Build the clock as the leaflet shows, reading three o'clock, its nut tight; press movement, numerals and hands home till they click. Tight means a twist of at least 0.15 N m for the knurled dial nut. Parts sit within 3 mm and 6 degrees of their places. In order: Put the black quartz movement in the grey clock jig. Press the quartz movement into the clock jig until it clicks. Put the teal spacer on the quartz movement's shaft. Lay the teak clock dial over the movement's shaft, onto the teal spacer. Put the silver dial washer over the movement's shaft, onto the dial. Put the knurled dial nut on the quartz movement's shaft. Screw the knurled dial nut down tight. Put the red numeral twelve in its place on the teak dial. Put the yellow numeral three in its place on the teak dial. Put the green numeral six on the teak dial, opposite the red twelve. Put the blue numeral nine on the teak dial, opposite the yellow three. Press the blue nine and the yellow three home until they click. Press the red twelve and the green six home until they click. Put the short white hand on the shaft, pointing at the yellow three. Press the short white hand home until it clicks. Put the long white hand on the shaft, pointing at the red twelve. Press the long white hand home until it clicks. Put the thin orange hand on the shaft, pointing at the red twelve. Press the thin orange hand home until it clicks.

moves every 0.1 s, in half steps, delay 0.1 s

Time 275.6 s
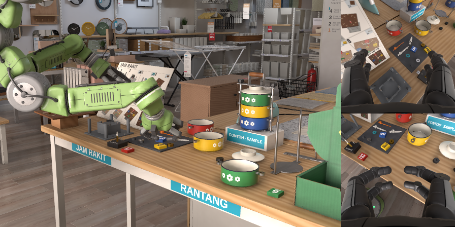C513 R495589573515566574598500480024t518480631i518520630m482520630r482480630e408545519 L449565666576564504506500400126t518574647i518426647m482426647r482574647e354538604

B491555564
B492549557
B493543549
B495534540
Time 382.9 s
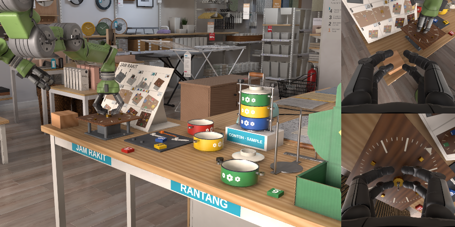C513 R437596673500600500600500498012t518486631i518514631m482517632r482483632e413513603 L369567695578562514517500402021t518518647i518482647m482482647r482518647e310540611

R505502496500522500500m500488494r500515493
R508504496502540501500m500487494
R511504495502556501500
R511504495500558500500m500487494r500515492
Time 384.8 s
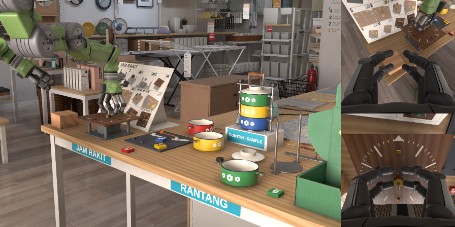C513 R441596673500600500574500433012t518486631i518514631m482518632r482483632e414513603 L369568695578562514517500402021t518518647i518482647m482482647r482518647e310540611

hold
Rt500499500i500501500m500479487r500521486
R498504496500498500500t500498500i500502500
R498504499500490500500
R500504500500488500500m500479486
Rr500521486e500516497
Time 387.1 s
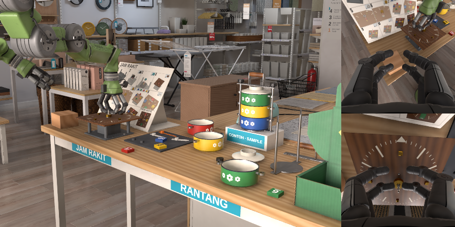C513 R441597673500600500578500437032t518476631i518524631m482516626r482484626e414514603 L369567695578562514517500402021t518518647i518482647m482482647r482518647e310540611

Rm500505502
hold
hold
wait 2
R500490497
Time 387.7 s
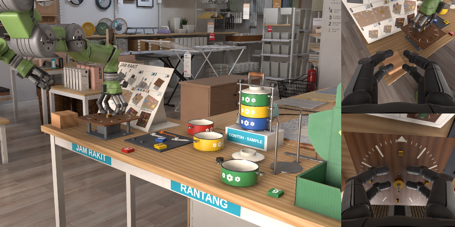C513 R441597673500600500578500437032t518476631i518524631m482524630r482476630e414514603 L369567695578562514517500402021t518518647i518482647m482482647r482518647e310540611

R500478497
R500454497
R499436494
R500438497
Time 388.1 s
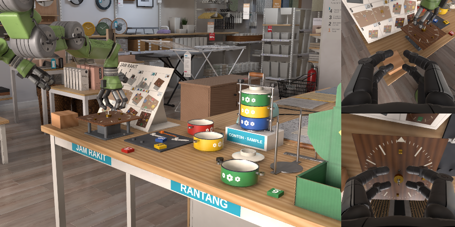C513 R441590673500600500578500437032t518476631i518524631m482524630r482476630e414512602 L369568695578562514517500402021t518518647i518482647m482482647r482518647e310540611

R500452497
R500474497
hold
Re501552496
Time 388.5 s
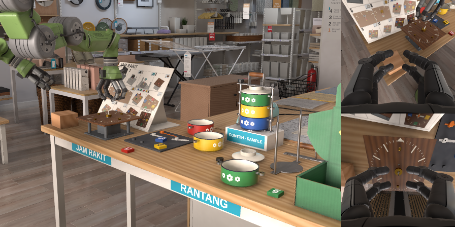C513 R441582673500600500578500437032t518476631i518524631m482524630r482476630e414508601 L369567695578562514517500402021t518518647i518482647m482482647r482518647e310540611

Re499552494
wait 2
Rt500499500i500501500r500499501
Rt500494505i500506505m500506506r500494506
Rt500481513i500521514m500521515r500479515
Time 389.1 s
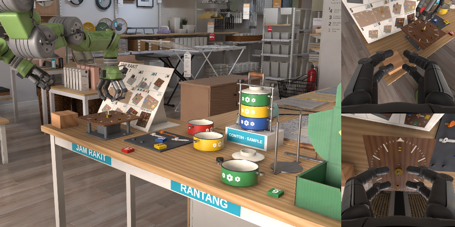C513 R441582673500600500578500437034t518475631i518525631m482524630r482476631e414508601 L369567695578562514517500402021t518518647i518482647m482482647r482518647e310540611

Rt500463516i500538516m500538516r500462516
Rt500462510i500541509m500541509r500459509
Rt500473503i500529502m500528502r500471502
Rt500486499i500513499m500513499r500487499
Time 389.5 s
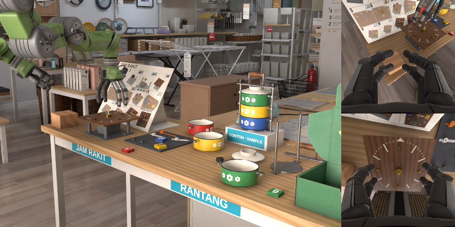C513 R441582673500600500578500437115t518435648i518566648m482567648r482433648e414508601 L369567695578562514517500402021t518518647i518482647m482482647r482518647e310540611

hold
hold
R505502484505490496500t500503500i500497500m500497500r500503500
R509506470512480494500t500509500i500492500m500492500r500508500
R514512451516470492500t500511500i500489500m500488500r500511500
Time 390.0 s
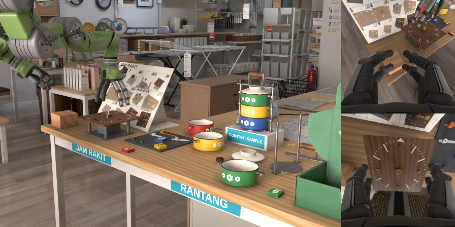C513 R441582672501600501580500439126t518427647i518573647m482573647r482427647e413509599 L369568695578562514517500402021t518518647i518482647m482482647r482518647e310540611

R518514437521460488500t500510499i500489499m500489499r500510499
R519516430524456488500t500507499i500489499m500489499r500510499
R520516431524456490500t500506500i500489500m500489500r500510500
R522518432525456493500t500505500i500488500m500488500r500511500
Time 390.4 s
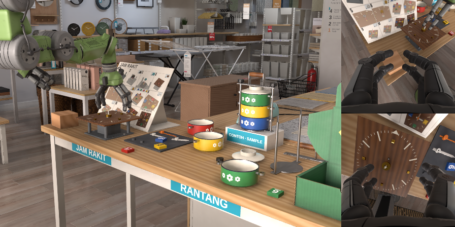C513 R445585661506598517593500463102t518440647i518559646m482558646r482441647e409521579 L369567695578562513517500401021t518518647i518482647m482482647r482518647e310540611

R522520432525456496500t500506500i500487500m500487500r500512500
R520520431524456498500t500507500i500488500m500488500r500511500
R522520429526456499500t500508500i500488500m500488500r500511500
R523518430526456502500t500509500i500488500m500488500r500512500
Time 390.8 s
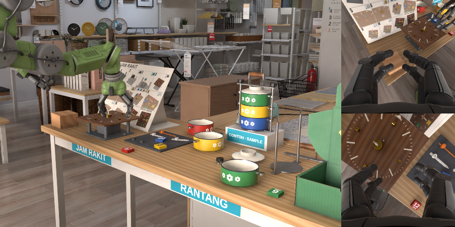C513 R449589647501593537600501496080t518448647i518544646m482544646r482454647e405529560 L369567695578562513517500401021t518518647i518482647m482482647r482518647e310540611

R524520429525456503500t500509500i500490500m500494500r500512500
R526520430525456506500t500509500i500495500m500495500r500505500
R526520430524454508500t500510500i500497500m500496500r500505500
R528520431525454510500t500501500i500498500m500498500
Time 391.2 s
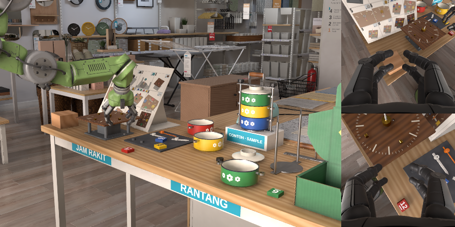C513 R454593632484584552596501528057t518459647i518532647m482534647r482467647e405533551 L369567695578562514517500402021t518518647i518482647m482482647r482518647e310540611

R528520431523456512500t500510498i500482496m500483496r500519496
R529518432522456514500t500503500i500499500m500499500r500501500
R528518434519458514500t500505500
R524514446516466512500
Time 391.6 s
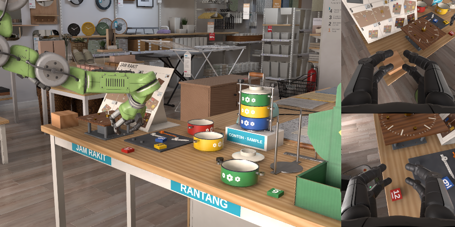C513 R460597617458571557581501559038t518468646i518523645m482524645r482477645e417535552 L369567695578562514517500402021t518518647i518482647m482482647r482518647e310540611

R515510462510474510500
R505504479504486505500r500499500
hold
hold
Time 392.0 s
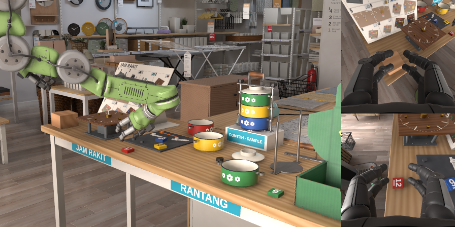C513 R464599609442562553568500573045t518469646i518530647m482530647r482470647e430533553 L370567695577562514517500402021t518518647i518482647m482482647r482518647e310540611

R497498500
hold
R499508502
R497520500
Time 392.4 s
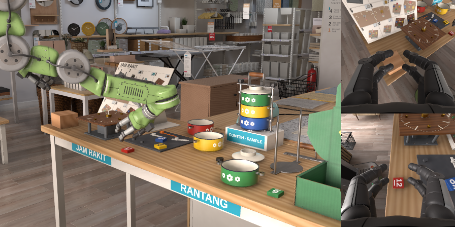C513 R463599609443563553568500573045t518469646i518530647m482530647r482470647e430533553 L369567695578562514517500402021t518518647i518482647m482482647r482518647e310540611

R494530501
R494534501
R496532499
R498526499
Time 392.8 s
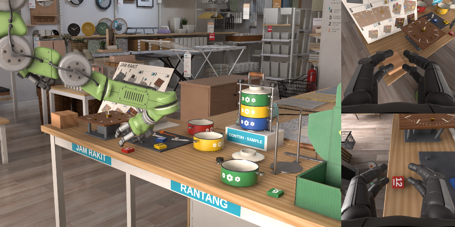C513 R463605609442563553568500573045t518469646i518530647m482530647r482470647e431535554 L369567695578562514517500402021t518518647i518482647m482482647r482518647e310540611

R498518499
R498510499
Re498518499
R498500499
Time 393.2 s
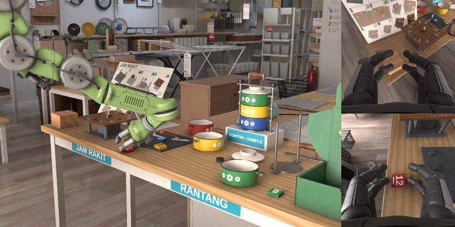C513 R463610609443563553568500573045t518469646i518530647m482530647r482470647e432537554 L369567695578562514517500402021t518518647i518482647m482482647r482518647e310540611

hold
hold
Rt500505500i500495500m500494500r500505500
Rt500510500m500490500
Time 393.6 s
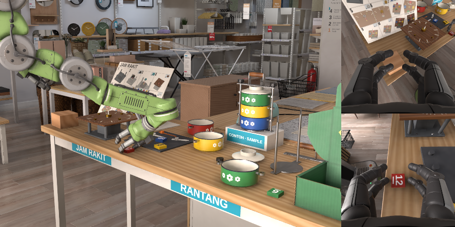C513 R463610609443563553568500573045t518469646i518530647m482531647r482470647e432538554 L369567695578562514517500402021t518518647i518482647m482482647r482518647e310540611

Rt500505500i500495500m500494500r500505500
Rt500505500i500495500m500495500r500505500
Rt500503500i500495500m500496500r500505500
Rt500504499i500495498m500494498r500506498
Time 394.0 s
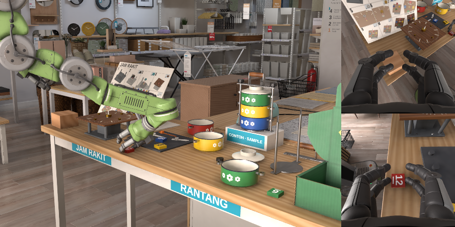C513 R463610609443563553568500573030t518478646i518524647m482524647r482475647e432538554 L369567695578562514517500402021t518518647i518482647m482482647r482518647e310540611

Rt500514494i500479492m500477491r500523491
Rt500524489i500467483m500463482r500536482
Rt500521490i500470484m500462481r500537481
Rt500488506i500516507m500498501r500502501
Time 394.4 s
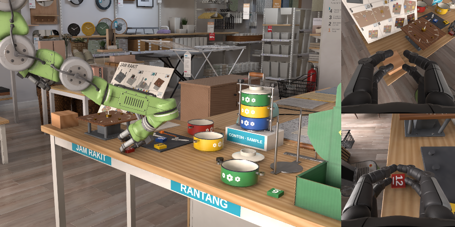C513 R463610609443563553568500573000t518493641i518503639m482522646r482478646e432538554 L369567695578562514517500402021t518518647i518482647m482482647r482518647e310540611

R498492499
R498480499i500516507r500503501
R496462512t500495501e490494503
R491442533m500496500r500505500
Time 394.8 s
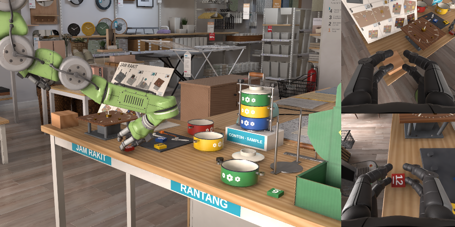C513 R463607609443563553568500573022t518481647i518519646m482523647r482476647e431538554 L369567695578562514517500402021t518518647i518482647m482482647r482518647e310540611

R487438559m500495499r500506499
R483448582m500494499
R479458594r500506498
R480458599m500493498r500507498
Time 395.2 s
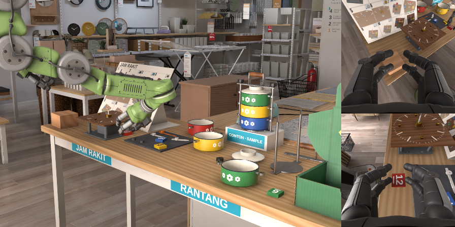C513 R460596624443563552568500573024t518480646i518520647m482523648r482477648e429534558 L369567695578562514517500402021t518518647i518482647m482482647r482518647e310540611

R480462599
R479468601m500492497r500507497
R477474600m500492497r500508497
R479480601m500491497
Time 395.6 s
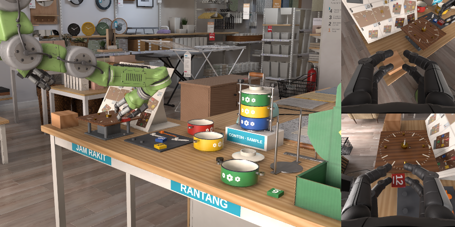C513 R455588646442563552568501574025t518479646i518520647m482523647r482477647e430531568 L369567695577562514517500402021t518518647i518482647m482482647r482518647e310540611

R479486604r500509497
R479490604m500491497
R478492605m500490497r500510497
R479496604
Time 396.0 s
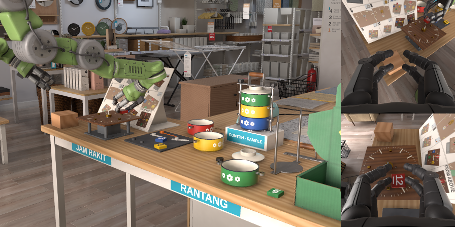C513 R451586669442563552567501574025t518479646i518520647m482523647r482477647e434526581 L369567695577562514517500402021t518518647i518482647m482482647r482518647e310540611

R485502578m500489497
R492512539r500511497
R497516508501504498500m500488497
hold
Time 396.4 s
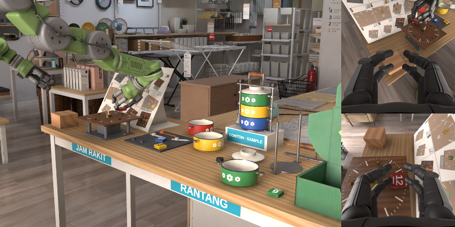C513 R448587683442563552568501574025t518479646i518520647m482523647r482477647e437519595 L369568696578562514517500402021t518518647i518482647m482482647r482518647e310540611

Rr500512497
Rm500487497
Rm500487496r500513496
hold
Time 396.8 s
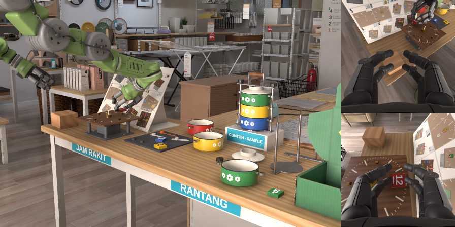C513 R448588683443563553569500573025t518479646i518520647m482522647r482477647e437520594 L369567695578562514517500402021t518518647i518482647m482482647r482518647e310540611

Rm500486496r500514496
R500498497500502500500
R500500497500504500500
R500504497500506500500m500485495r500515496
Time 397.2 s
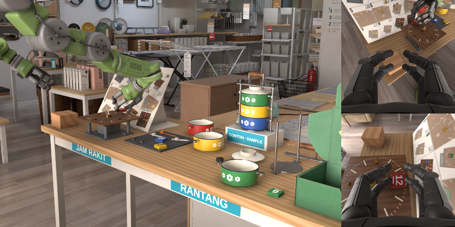C513 R448588683444563554569500572025t518479646i518520647m482522647r482477647e437521594 L369567695578562514517500402021t518518647i518482647m482482647r482518647e310540611

R498510496500506500500
R498512496r500516495
R500508497
R500506497m500485495r500517495
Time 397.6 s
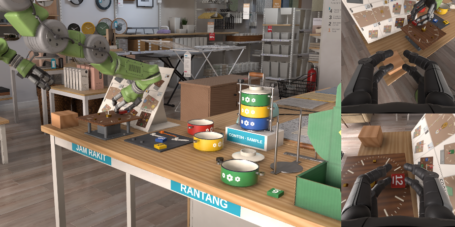C513 R448590683445563556572500570025t518479646i518520647m482522647r482477647e436522593 L369567695578562514517500402021t518518647i518482647m482482647r482518647e310540611

R498508496m500484495
Rr500518494
hold
hold
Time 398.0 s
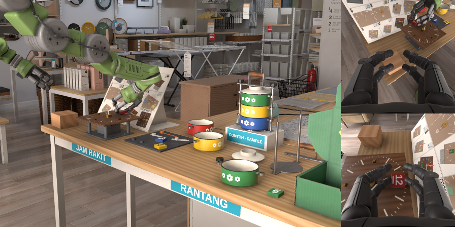C513 R448590683445563556572500570025t518479646i518520647m482522647r482477647e436522594 L369567695578562514517500402021t518518647i518482647m482482647r482518647e310540611

R498500496m500484495r500519494
R498496496
R500494497500498500500
Rm500483494r500520493
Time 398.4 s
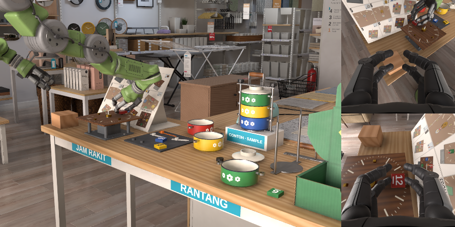C513 R448590683445563555571501570025t518479646i518520647m482522647r482477647e436522593 L369568695578562514517500402021t518518647i518482647m482482647r482518647e310540611

R500498497
R500502497501498498500m500482494
R500506497r500521493
R497508498
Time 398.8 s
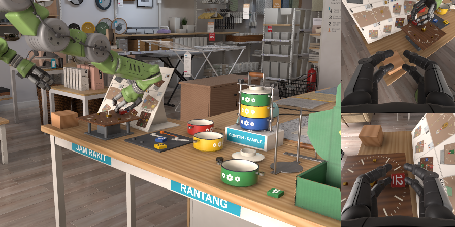C513 R449590683445563555570500571025t518479646i518520647m482522647r482477647e437522594 L369567695578562514517500402021t518518647i518482647m482482647r482518647e310540611

Rr500522492
R498500499m500482494
Rm500482494r500523492
hold
Rt500497500i500504500m500485494r500520492
Rt500491500i500509500m500491495r500514493
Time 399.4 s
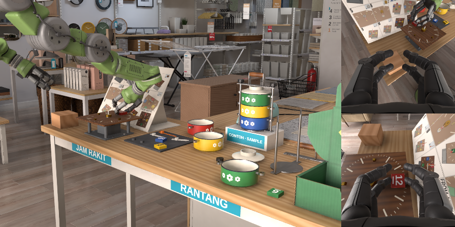C513 R448591683445563555570500571025t518479646i518520647m482522647r482477647e437522594 L369567695578562514517500402021t518518647i518482647m482482647r482518647e310540611

Rt500486500i500514500m500498497r500507495
Rm500501497r500505496
Rm500503498r500502497
Rm500504499r500501498
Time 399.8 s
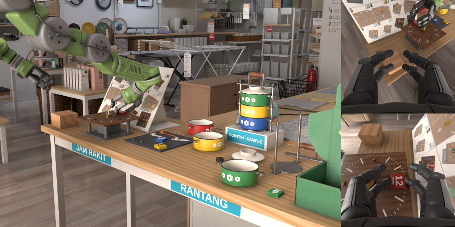C513 R448592683445563555570500571051t518466646i518533647m482524644r482476644e437522594 L369567695578562514517500402021t518518647i518482647m482482647r482518647e310540611

Rm500506501r500499500
Rm500508503r500497501
R500498497m500508502r500496501
Rr500495501
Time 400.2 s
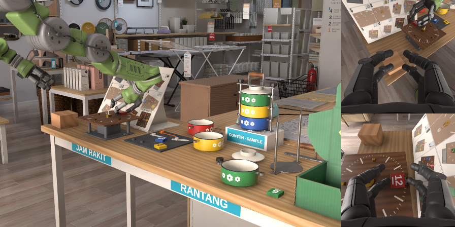C513 R449592683445563555570500571054t518465646i518535647m482531646r482474644e437522594 L369567695578562514517500402021t518518647i518482647m482482647r482518647e310540611

Rm500503501r500493502
Rr500494502
hold
Rr500497500
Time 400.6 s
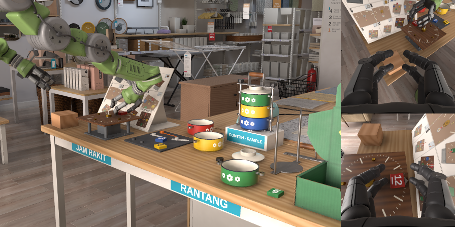C513 R449591683445563555570500571054t518465646i518535647m482535647r482467646e437522594 L369567695578562514517500402021t518518647i518482647m482482647r482518647e310540611

Rr500497500
R496498495
hold
hold
hold
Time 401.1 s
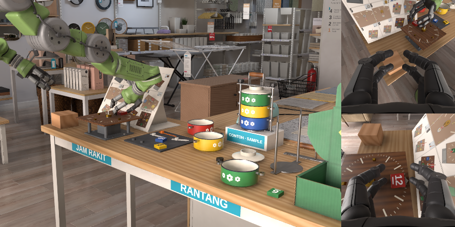C513 R448592683445563555570500571054t518465646i518535647m482535647r482465646e437522594 L369567695578562514517500402021t518518647i518482647m482482647r482518647e310540611

R497486498t500505500i500496500m500495500r500504500
R500476493t500510498i500485497m500485497r500515498
R517476466500502500500t500525493i500465488m500465488r500535489
R537484435498504499500t500500501i500501500m500501500r500500501
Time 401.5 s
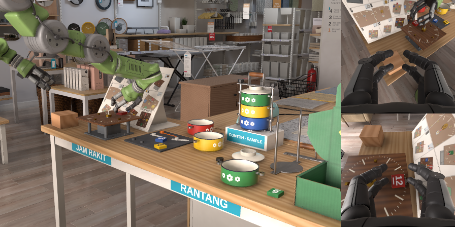C513 R449589682445563555571500571037t518473645i518525645m482526645r482474645e436522593 L369568695578562514517500402021t518518647i518482647m482482647r482518647e310540611

R549490419498506499500r500489503
R552492414498506499500
R552496414497504498500i500508502
R554498415497504498500
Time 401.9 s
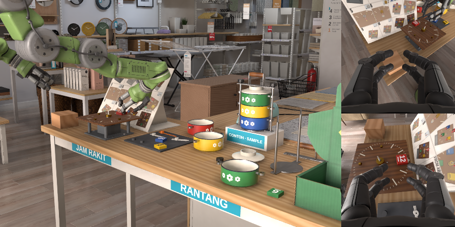C513 R460587665449565556574500567043t518470647i518529646m482529646r482471647e436525582 L369567695578562514517500402021t518518647i518482647m482482647r482518647e310540611

R552502417497504498500
R552506417497504498500
R551512416497504498500
R550516417497504498500
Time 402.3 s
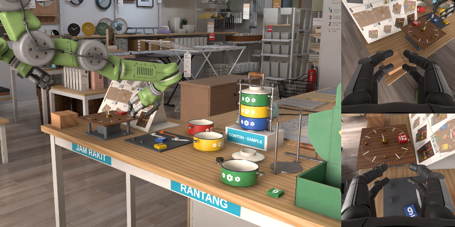C513 R472588647452567557576500565045t518470647i518531647m482530646r482470647e439526572 L369567695578562514517500402021t518518647i518482647m482482647r482518647e310540611

R551520419497506498500
R551524419495506496500
R550526420495504496500
R546526422497504498500
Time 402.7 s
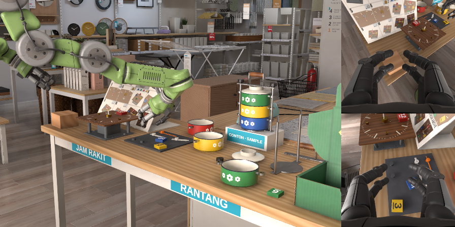C513 R484593629455569557579500562045t518470647i518531647m482530646r482470647e443527564 L369567695578562514517500402021t518518647i518482647m482482647r482518647e310540611

R538518436497504498500
R528512454
R513506475498502499500
hold
